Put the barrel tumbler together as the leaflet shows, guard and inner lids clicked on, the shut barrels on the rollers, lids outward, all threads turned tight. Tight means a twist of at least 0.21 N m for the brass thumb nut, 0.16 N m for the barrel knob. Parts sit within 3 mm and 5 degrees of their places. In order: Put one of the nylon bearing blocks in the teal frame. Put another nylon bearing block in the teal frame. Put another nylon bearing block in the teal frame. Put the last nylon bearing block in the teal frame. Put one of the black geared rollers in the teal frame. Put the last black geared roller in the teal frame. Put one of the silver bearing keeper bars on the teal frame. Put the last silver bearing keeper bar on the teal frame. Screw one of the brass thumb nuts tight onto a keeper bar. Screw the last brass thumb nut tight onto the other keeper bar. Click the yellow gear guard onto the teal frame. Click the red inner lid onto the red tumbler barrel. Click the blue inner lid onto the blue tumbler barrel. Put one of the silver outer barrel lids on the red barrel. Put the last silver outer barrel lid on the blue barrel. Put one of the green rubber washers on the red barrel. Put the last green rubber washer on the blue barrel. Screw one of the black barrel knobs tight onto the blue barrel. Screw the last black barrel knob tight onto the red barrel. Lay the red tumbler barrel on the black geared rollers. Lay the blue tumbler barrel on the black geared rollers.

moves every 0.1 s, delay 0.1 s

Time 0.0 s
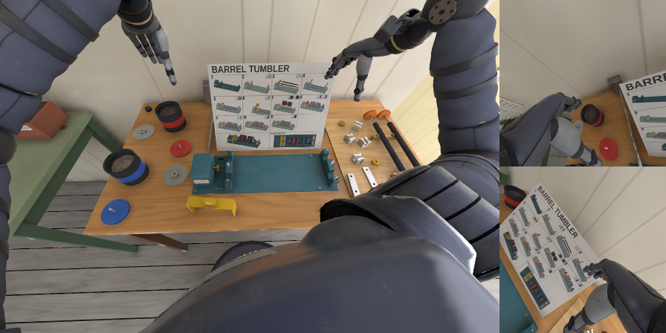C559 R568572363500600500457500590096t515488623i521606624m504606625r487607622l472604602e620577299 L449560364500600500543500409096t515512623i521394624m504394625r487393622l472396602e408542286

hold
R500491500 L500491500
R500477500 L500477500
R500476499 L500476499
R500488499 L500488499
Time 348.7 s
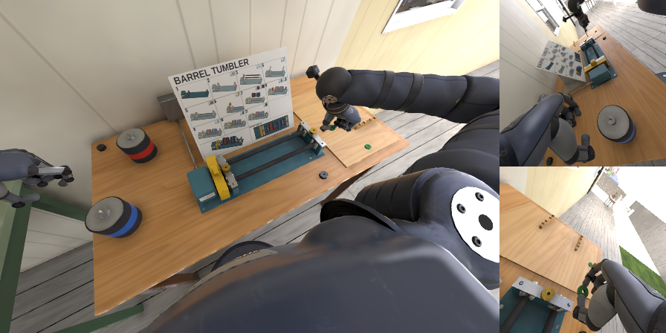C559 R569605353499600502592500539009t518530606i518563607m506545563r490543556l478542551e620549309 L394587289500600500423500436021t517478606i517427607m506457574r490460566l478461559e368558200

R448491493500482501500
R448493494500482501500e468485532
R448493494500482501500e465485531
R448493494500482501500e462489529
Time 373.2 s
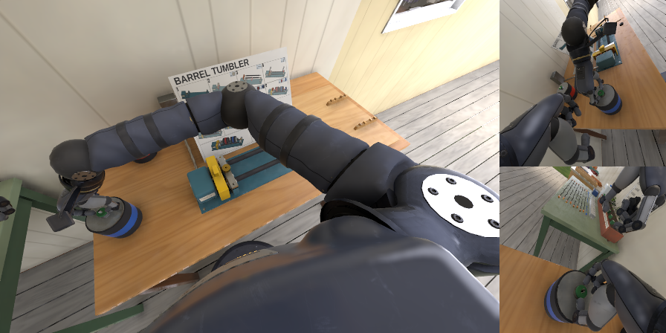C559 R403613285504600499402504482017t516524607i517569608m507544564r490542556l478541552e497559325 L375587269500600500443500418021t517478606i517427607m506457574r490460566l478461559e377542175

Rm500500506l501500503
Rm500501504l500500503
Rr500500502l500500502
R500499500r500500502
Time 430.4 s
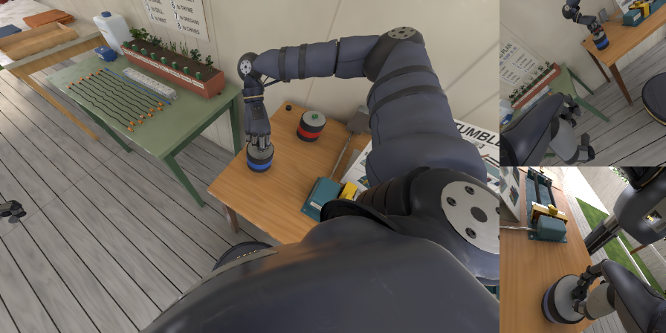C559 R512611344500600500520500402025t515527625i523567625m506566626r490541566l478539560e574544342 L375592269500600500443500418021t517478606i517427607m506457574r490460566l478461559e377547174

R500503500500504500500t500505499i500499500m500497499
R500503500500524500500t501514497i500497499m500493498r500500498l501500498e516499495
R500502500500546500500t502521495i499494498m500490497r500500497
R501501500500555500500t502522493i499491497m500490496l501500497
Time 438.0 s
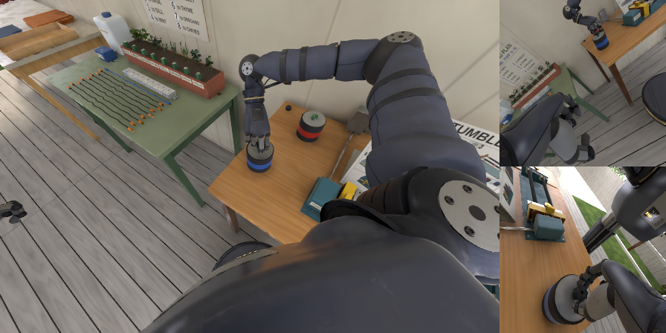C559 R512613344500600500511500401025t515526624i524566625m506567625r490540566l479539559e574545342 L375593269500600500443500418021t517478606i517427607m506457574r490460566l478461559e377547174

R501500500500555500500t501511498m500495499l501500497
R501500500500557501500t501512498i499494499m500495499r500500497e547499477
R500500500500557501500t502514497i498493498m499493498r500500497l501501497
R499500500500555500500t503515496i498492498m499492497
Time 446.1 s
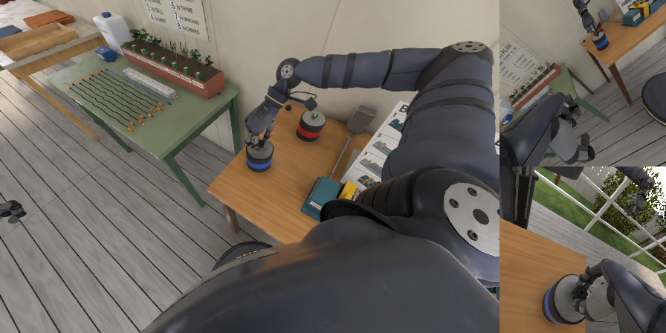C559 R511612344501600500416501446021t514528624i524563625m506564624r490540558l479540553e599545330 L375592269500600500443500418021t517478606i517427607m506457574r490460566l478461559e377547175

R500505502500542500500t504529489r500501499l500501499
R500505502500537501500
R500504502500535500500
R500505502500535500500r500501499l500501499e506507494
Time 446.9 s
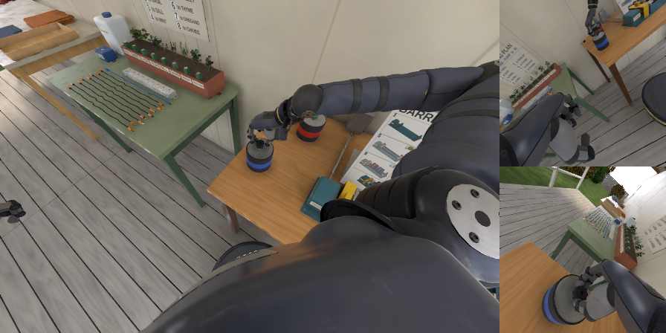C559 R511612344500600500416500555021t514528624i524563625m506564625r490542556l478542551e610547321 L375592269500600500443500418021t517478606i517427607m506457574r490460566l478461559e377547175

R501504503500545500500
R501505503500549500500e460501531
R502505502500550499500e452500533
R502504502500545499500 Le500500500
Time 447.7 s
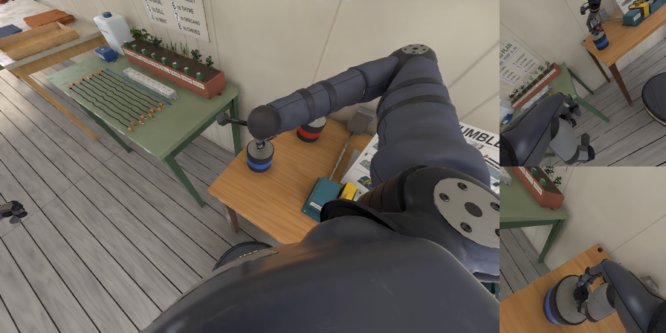C559 R511613345499600501528500596020t508528623i524561625m506566625r490542556l478542551e581550340 L375593269500600500443500418021t517478606i517427607m506457574r490460566l478461559e378547175

R503504499499538499500
R502504498499538499500t516529489
R502504497499531499500t519529490m499483493
R502504498499517499500e478451502
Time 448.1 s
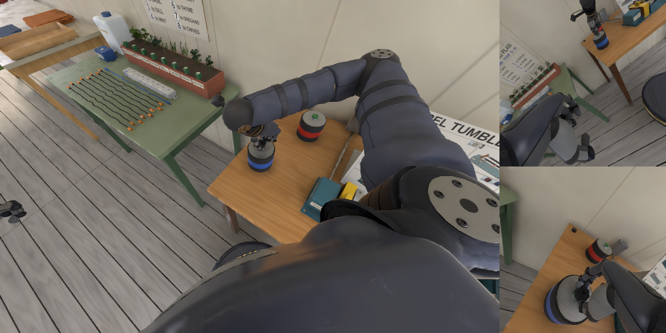C559 R512612345499600501575500566019t505530623i524560625m507568626r490543556l478542551e569553344 L375592269500600500443500418021t517478606i517427607m506457574r490460566l478461559e377547174

R501503498
Rt506526490i498489496m499479492
Rt494518492i499492497m500485495
Ri499491497
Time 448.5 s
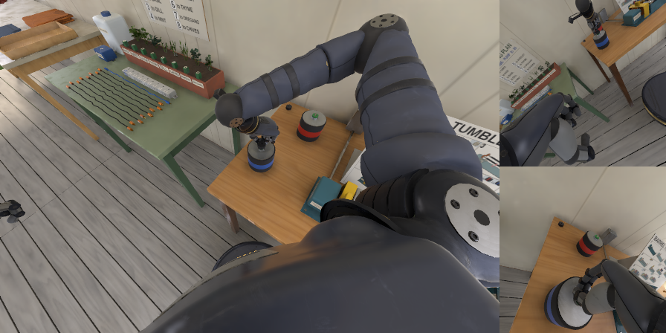C559 R512612345501600501584499555000t526546619i522555623m506557621r490543556l478542551e564540344 L375592269500600500443500418021t517478606i517427607m506457574r490460566l478461559e377547174

Rt494512494i499489496m500496500
R498502498t495512494
Rt495513494i498487495m499495499
hold
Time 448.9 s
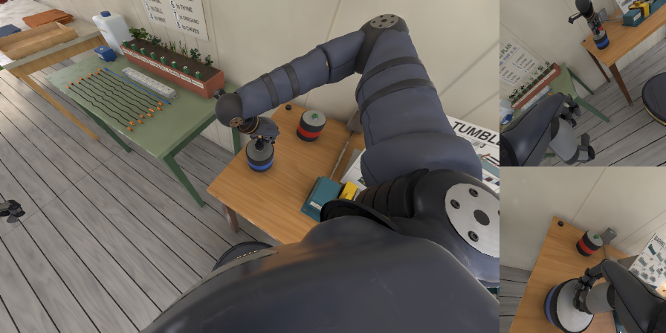C559 R512612345501600500584499554000t524547619i523556624m506552620r490543556l478542551e564540344 L375592269500600500443500418021t517478606i517427607m506457574r490460566l478461559e377547174

Rt495514494m500495499
Rm500495499
Rt496510496i498488496m500497500l501499500
Rt494496501i499499499m500507503r500499504l501498502
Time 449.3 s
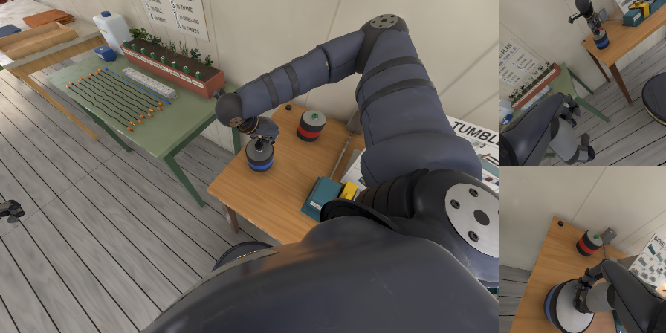C559 R512612345500600500584499554000t523548620i523557625m506551620r490543556l478542551e564540344 L375592269500600500443500418021t517478606i517427607m506457574r490460566l478461559e377547174

Rt493478504i501511500m500515504l501498506
Rt493472504i501513500m501519503r500498505
Rt493470504i501516501m501517502r500499503l500499503
Rt494477501m500511501l500500502
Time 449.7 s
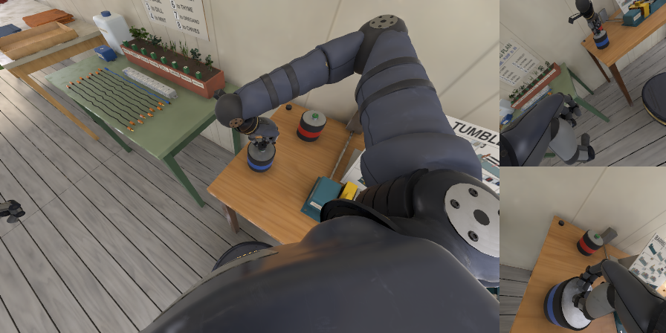C559 R512613344500600500584500555025t518527624i524568625m506568624r490541561l479540556e564540344 L375592269500600500443500418021t517478606i517427607m506457574r490460566l478461559e377547174

Rt497490500r500500502l500500502
Rt500501500m500502500l500500502
Rt501505500r500500502
Rt501505500r500500502l500500501
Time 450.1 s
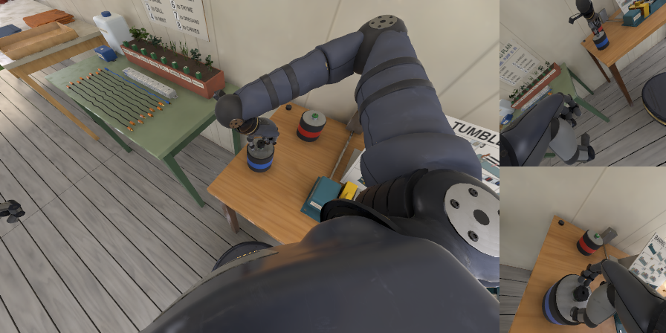C559 R512613344500600500584500555045t514515624i524575625m506575625r490541563l478540558e563540344 L375592269500600500443500418021t517478606i517427607m506457574r490460566l478461559e377547174

hold
Rr500500502l501499501
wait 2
R500500500500483500500e505485498
R500500500500465500500
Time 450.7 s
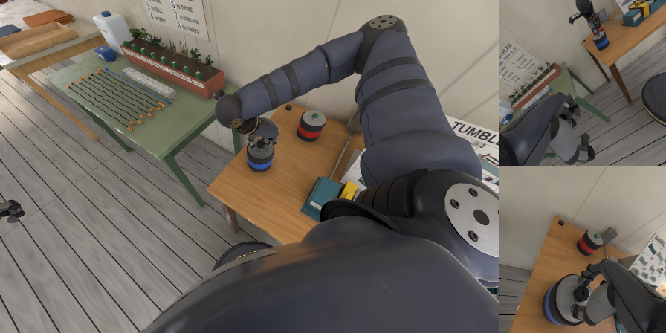C559 R512613344500600500584500555042t515518624i524575625m506575625r490541566l479539560e564540344 L375592269500600500443500418021t517478606i517427607m506457574r490460566l478461559e377547174

R501500500500459500500
R501500499500462500500
R500499500500476501500
hold
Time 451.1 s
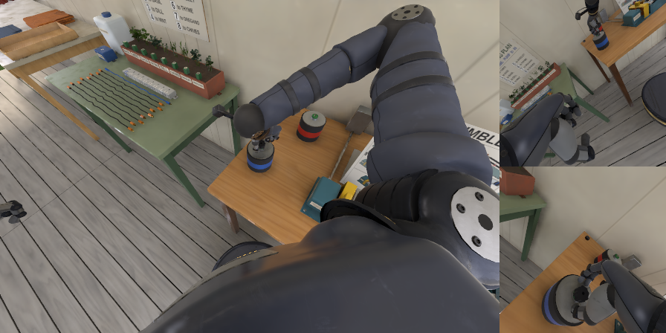C559 R512613344501600500542500591042t515518624i524575625m506575625r490541566l479539560e572536342 L375592269500600500443500418021t517478606i517427607m506457574r490460566l478461559e377547175

R499500500500499500500
hold
Rt500504500i500496500m500497500
R501499500i500495500m500496500
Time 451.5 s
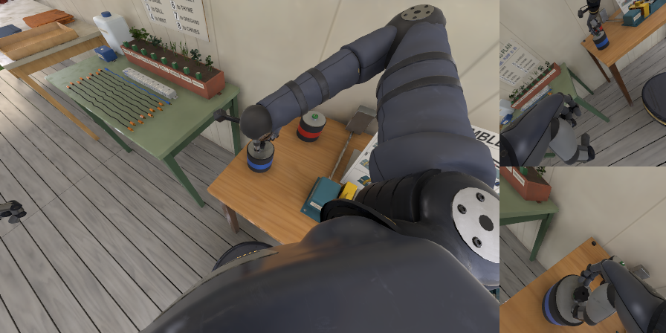C559 R512613344500600500535500594042t515518624i524575625m506575625r490541566l479539560e575536341 L375592269500600500443500418021t517478606i517427607m506457574r490460566l478461559e377547174

R501497500t500504500i500495500m500496500
R500496500t500504500i500495500m500496500
R499496500500501500500i500495500m500496500
Rt500504500i500495500m500496500
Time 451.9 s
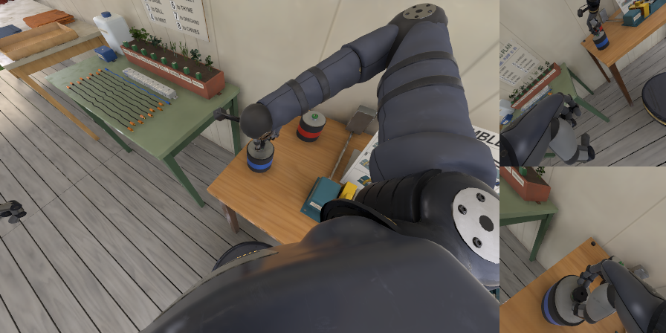C559 R512612344500600500535500593032t515523624i524569625m506571625r490541566l479539560e575535341 L375592269500600500443500418021t517478606i517427607m506457574r490460566l478461559e377547174

R500500500t500504500i500495500m500496500
Rt500499500i500495500m500496500
R500502500i500494500m500496500
R500504500500501500500t501506499i499497499m500499500
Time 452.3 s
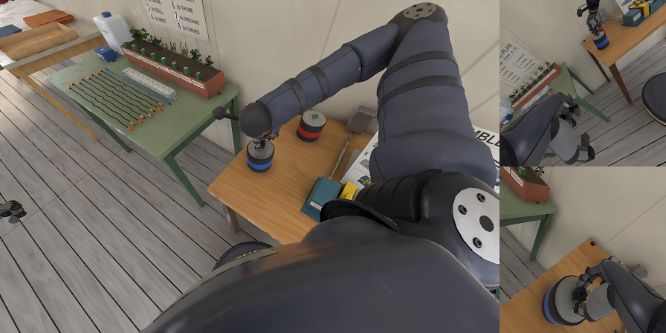C559 R511612344500600500536500593025t515524625i524563626m506566625r490541566l479539560e574535341 L375592269500600500443500418021t517478606i517427607m506457574r490460566l478461559e377547174

R500505499500503500500t502518495i498493497m500494497r500500498l500500498
R500504499500513500500t503528491i498489495m499489495r500500497l500500497
R501503500500526500500t503530490i498486495m499487495l501500497
R501503500499532500500t504528490m499487494r500500497l501500497e478505506
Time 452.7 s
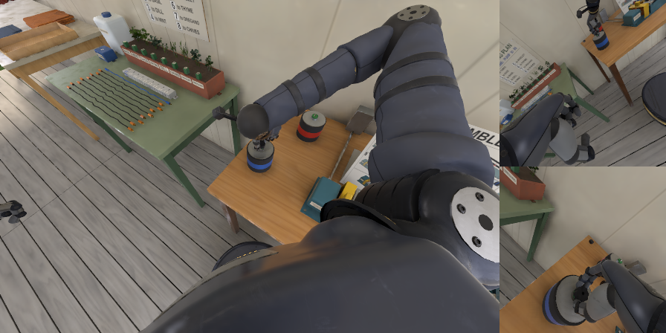C559 R511613344500600501544500590022t514527624i524561625m506565625r490541564l479539558e572536342 L375592269500600500443500418021t517478606i517427607m506457574r490460566l478461559e377547175

R502502499499530499500m499486494r499500497
R503502498499519499500t509527491i497489496m499485494l500500497
Rt511526491i497490496r500500497
R502502498500502500500
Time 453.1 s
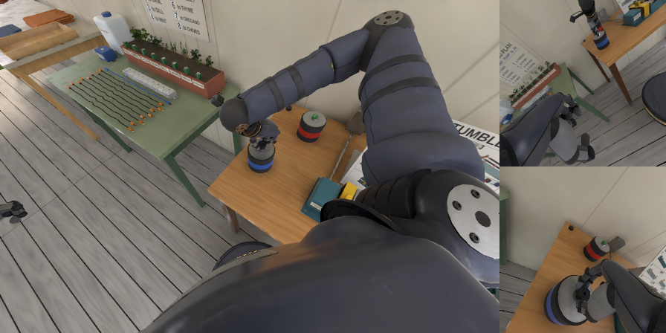C559 R512613344500600500575500566019t509529623i524558624m506567625r490540561l479539555e565538343 L375593269500600500443500418021t517478606i517427607m506457574r490460566l478461559e377547174

Rt512526491m499483493r500501497l500501498
R500502498
Rt509520494i498492497m500487495
Rt502507499i499497499m500496499r500499501l500499501
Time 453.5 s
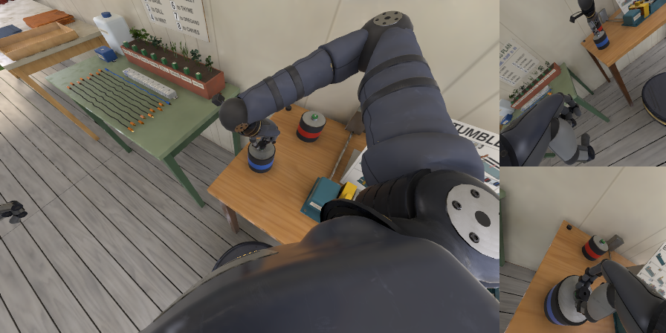C559 R512613345500600501576499565019t511529623i524559624m506567625r490541558l479540552e565539344 L375593269500600500443500418021t517478606i517427607m506457574r490460566l478461559e377547174

Rt499499500i500501500m500501500
Rt499498500i500502500m499502500
R500502498499496500500t500497500i500503500m500503500
R500502499499479500500t500496500i500504500m500503500
R501501499500464500500t502492500i500513500m500508500r500500502l501500502
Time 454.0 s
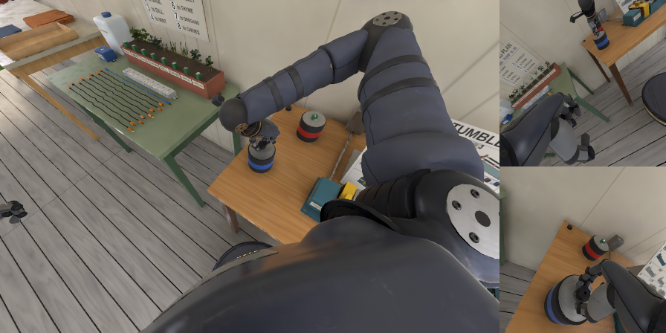C559 R512614344500600500574500567025t510526623i524562625m506570625r490540559l478539553e565539344 L375593269500600500443500418021t517478606i517427607m506457574r490460566l478461559e377547174

R501499499500473500500t504494500i500512500l500501504e518494495
R500499500500490501500t504496501i500508501m500502500r500501504
Rr500500504l500500503
Rr500500504
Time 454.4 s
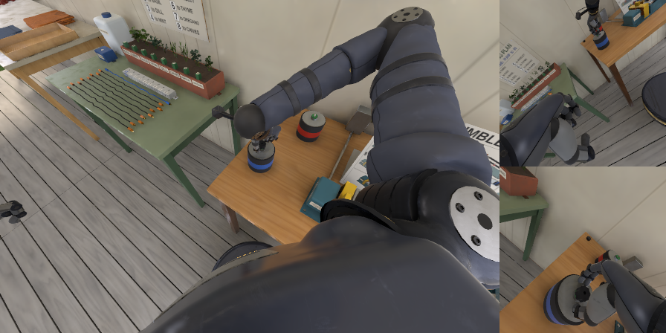C559 R511614344500600500546500589041t513519624i524574625m506577625r490540561l478539556e571537342 L375592269500600500443500418021t517478606i517427607m506457574r490460566l478461559e377547174

R500499500t501505500i500496500m500497500r500500503l501500502
R502498499t501506500i500494500m500495500
R504497499500501500500i500494500
R504496499t501504500i500494500m500495500
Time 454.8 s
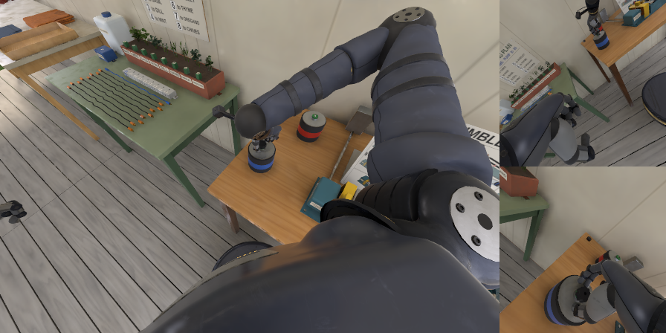C559 R512613344500600500546500589035t514522624i524571626m506573625r490540566l479539559e572537342 L375592269500600500443500418021t517478606i517427607m506457574r490460566l478461559e377547174

R502496499t500504500i500494500m500496500
R501498500t500499500i500494500m500496500
Rt500499500i500494500m500495500
R501501500500501500500i500499499
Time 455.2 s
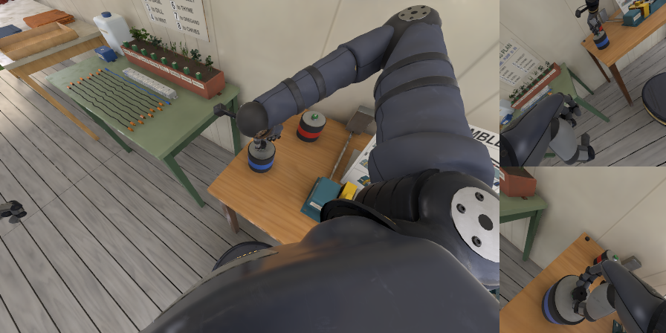C559 R513612344500600500547500588026t515525625i524564626m506567625r490540566l479539559e573536341 L375593269500600500443500418021t517478606i517427607m506457574r490460566l478461559e377547174

R500502500m500495500
R500504499t500507499i499495499m500498500
R500505499t501518496i498489498m500494498r500500498l500500498
R500504499500503500500t502527492i498485496m500490495r500500497
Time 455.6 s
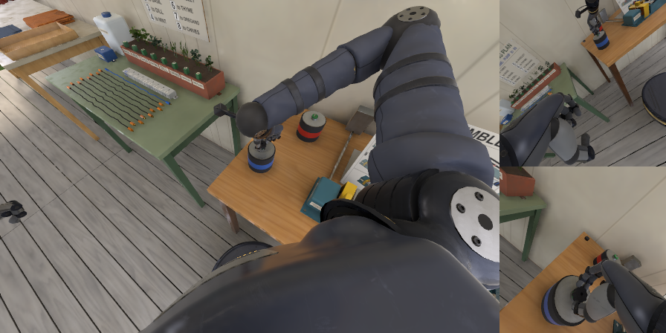C559 R513613344500600500548500588024t515524625i524563625m506564626r490540566l479539559e573537342 L375592269500600500443500418021t517478606i517427607m506457574r490460566l478461559e377547174

R500503499500505500500t503530489i497484494m500487494l500500497
R500503500500504500500t504531489i497483494m499486494r500500497
Rr500500497l501501498
Rt505530489l501501498
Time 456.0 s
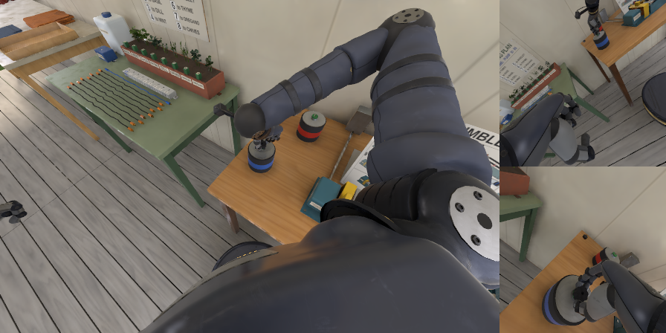C559 R513613344500600501552500586021t513527624i524561626m506564625r490540563l479539556e572537342 L375593269500600500443500418021t517478606i517427607m506457574r490460566l478461559e377547174

Rm500486494r500500497l500501498
R501503500499501500500
R501503500499506500500t506530489i496483494r500501497l500500498
R501503500500510500500
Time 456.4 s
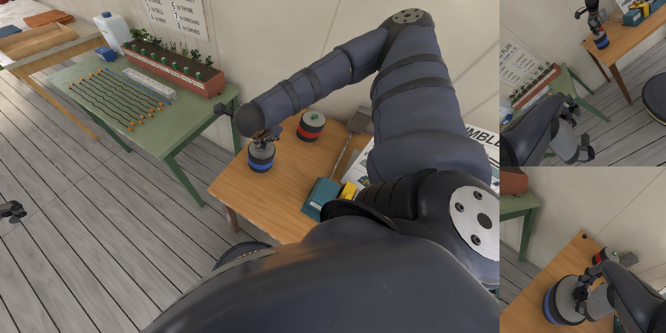C559 R513613344500600500553500585020t513527624i525561626m506564625r491540559l479541554e572537342 L375593269500600500443500418021t517478606i517427607m506457574r490460566l478461559e377547175

R501503499500508499500l500501498
R501503499t508530489r499501499
hold
hold
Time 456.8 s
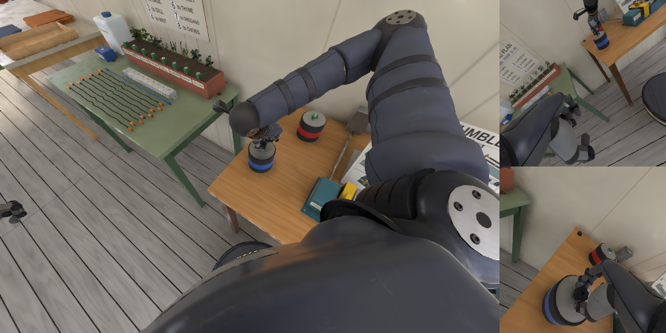C559 R513613344500600501560499580020t511527624i524560626m506564625r490542557l478541552e570538343 L375593269500600500443500418021t517478606i517427607m506457574r490460566l478461559e377547174

R501503499499505500500t510530489i496483493r500501499
R501503499499510500500e494500501
hold
hold
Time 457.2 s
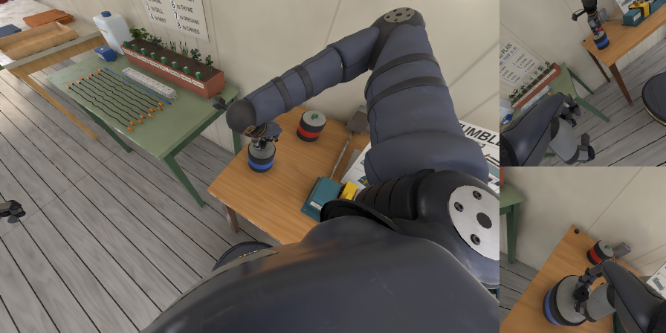C559 R512612344500600501566500575020t513527624i523560625m506564625r490542556l478542551e568537343 L375592269500600500443500418021t517478606i517427607m506457574r490460566l478461559e377546174

hold
hold
hold
hold
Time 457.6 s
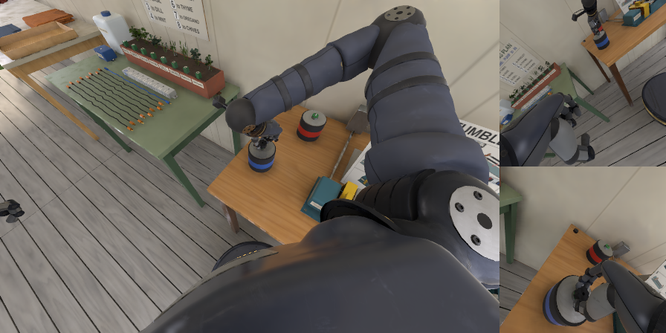C559 R513612344500600501567500575020t514527624i523560625m506564625r490542556l478542551e568537343 L375591269500600500443500418021t517478606i517427607m506457574r490460566l478461559e377547174

Rt506524492i498487495m500488495
R502502498499501500500t502509498i499495498m500495498
Rt500499500i500501500m500501500
Rt500498500i499502500m500502500
Rt500497500i499503500m500503500
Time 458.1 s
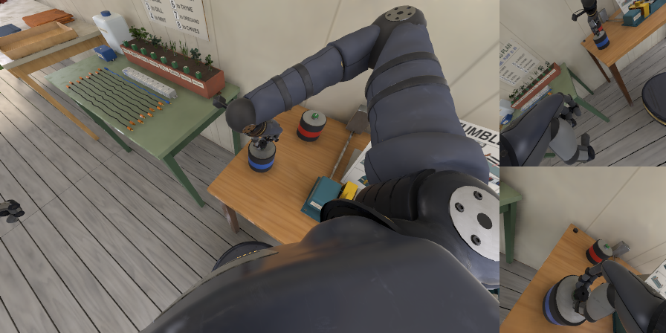C559 R513612344500600500567500574023t514525624i524561626m506566625r490542556l478542551e568537343 L375592269500600500443500418021t517478606i517427607m506457574r490460566l478461559e377547174

Rt500496500i499503500m500503500
Rt500491500i500513500m500510500r500498503l500499503
Rt501494500i500514499m500507500r500498506
Rt501497500i500510499m500505500r500498506
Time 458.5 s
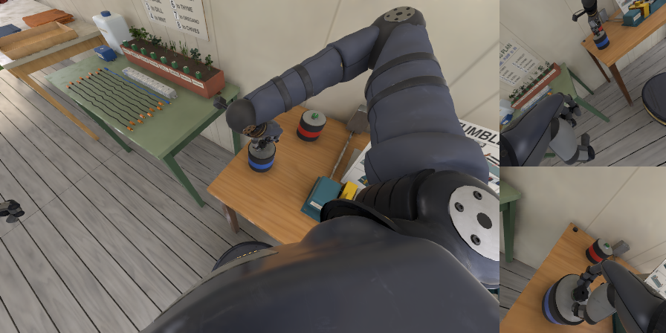C559 R513612344500600500567500574038t514519624i523571626m506573625r490541558l478541553e568537343 L375591269500600500443500418021t517478606i517427607m506457574r490460566l478461559e377547174

Ri500502500r500500502l501498503
Rr500500502l501498503
Ri500498500r500500502l501499503
R500499500l500500502
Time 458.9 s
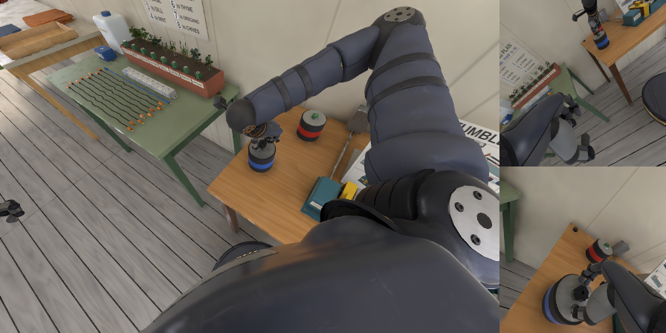C559 R513612344500600500567500574043t515518624i523576625m506575625r490540563l479539557e568537343 L375591269500600500443500418021t517478606i517427607m506457574r490460566l478461559e377547174

Rr500500502l500500502
R500498500r500500502
R500491500t500501500
R500481500l500500501
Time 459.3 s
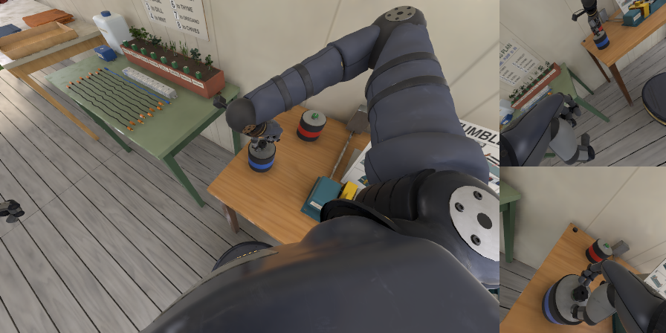C559 R513612344500600500567500574043t515518624i523575625m506575625r490540565l479539559e568537343 L375591269500600500443500418021t517478606i517427607m506457574r490460566l478461559e377547174

R500470500e502477495
R500463500e503467492
R500474499e502477494
R500491499
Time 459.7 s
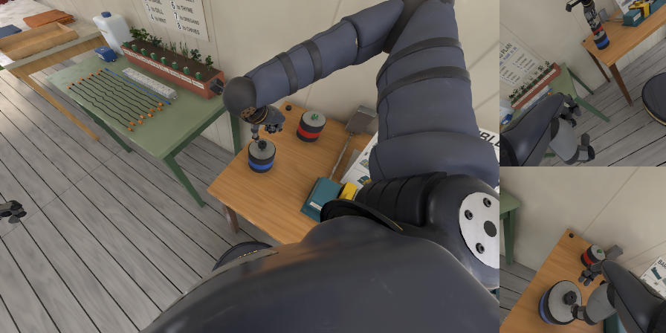C559 R513599344500600500567500574042t515518624i523575625m506575625r490540566l478539560e570528341 L375592269500600500443500418021t517478606i517427607m506457574r490460566l478461559e377547174

hold
hold
hold
hold
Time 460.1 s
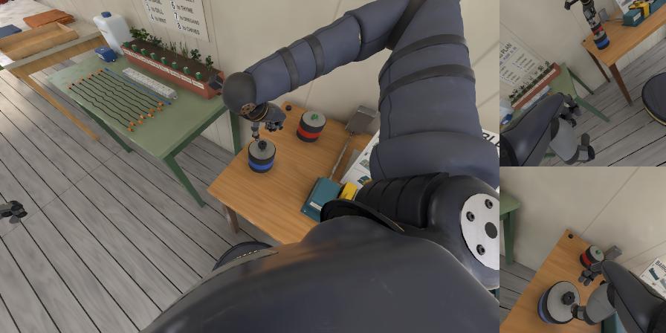C559 R513599344500600500567500574042t515518624i523575625m506575625r490540566l478539560e570527340 L375593269500600500443500418021t517478606i517427607m506457574r490460566l478461559e377547174

B500500499
B500500495
B500500487
B500500479
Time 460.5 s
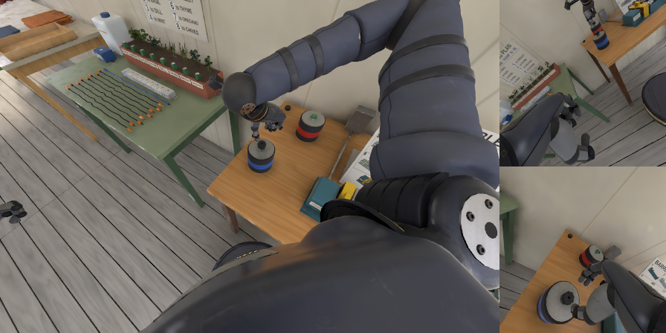C559 R513599344500600500567500574042t515518624i523575625m506575625r490540566l478539560e570527341 L375593269500600500443500418021t517478606i517427607m506457574r490460566l478461559e378547174

R502500500 B500500472
L501500501 B500500465
B500500459
B500500453
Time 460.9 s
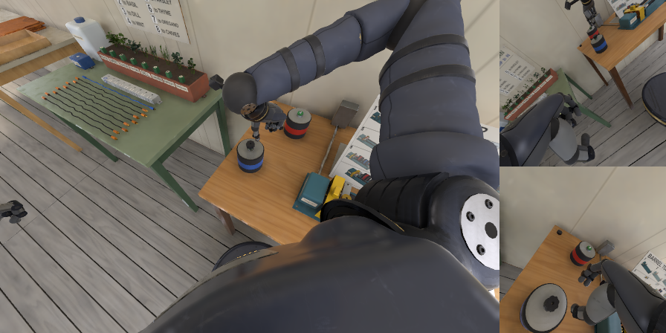C559 R513599344500600500567500574042t515518624i523575625m506575625r490540566l478539560e568527341 L375593269500600500443500418021t517478606i517427607m506457574r490460566l478461559e378547172

B500500447
L501499501 B500500441
R501500500 L501499501 B500500437
B500500433
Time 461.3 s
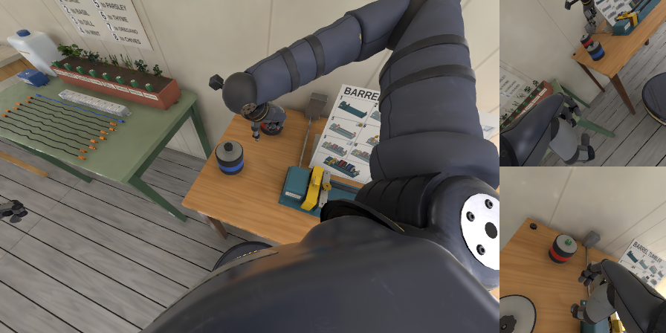C559 R513599344500600500567500574042t515518624i523575625m506575625r490540566l478539560e568527342 L375593269500600500443500418021t517478606i517427607m506457574r490460566l478461559e378547171

B500500428
B500500424
R501500500 B500500422
B500500420
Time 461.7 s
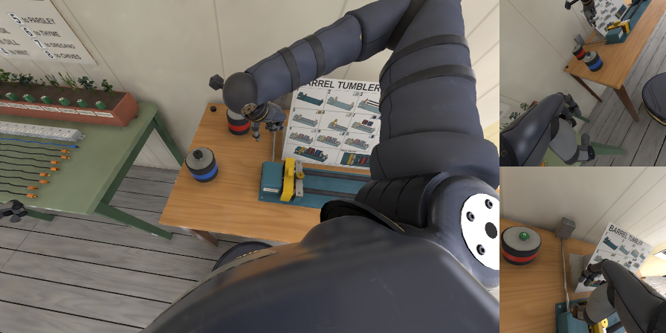C559 R513599344500600500567500574042t515518624i523575625m506575625r490540566l478539560e567527342 L375593269500600500443500418021t517478606i517427607m506457574r490460566l478461559e379547171

B500500418
B500500417
B500500417
B500500417
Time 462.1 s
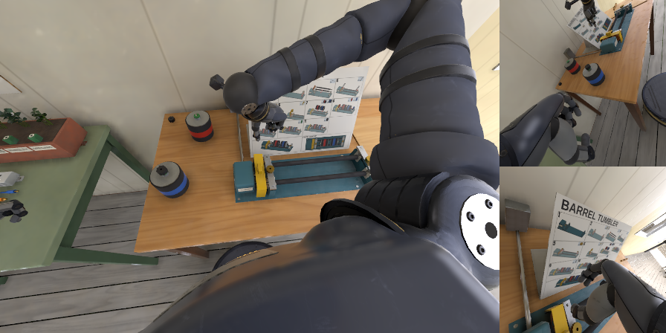C559 R513599344500600500567500574042t515518624i523575625m506575625r490540566l478539560e567527342 L375593269500600500443500418021t517478606i517427607m506457574r490460566l478461559e379547171

B500500418
B500500419
B500500421
B500500424
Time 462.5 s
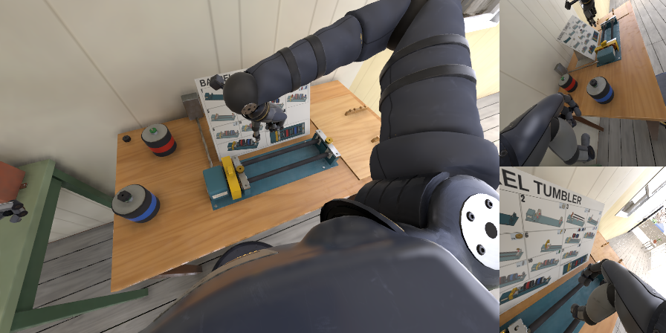C559 R513599344500600500567500574042t515518624i523575625m506575625r490540566l478539560e567527342 L375593269500600500443500418021t517478606i517427607m506457574r490460566l478461559e379547171

B500500428
B501500432
B501500437
B500500442
